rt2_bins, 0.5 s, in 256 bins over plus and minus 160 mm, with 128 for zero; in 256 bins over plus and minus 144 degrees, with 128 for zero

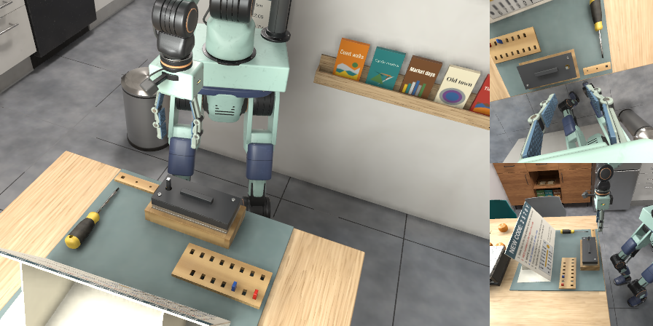R 366 -105 207, 0 1 -100, -33 -95 -1, 70. Base. Camera 1155 -16 864, -73 6 -68, 0 100 9

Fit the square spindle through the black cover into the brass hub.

1 128 128 128 128 128 128 126 128 128 128
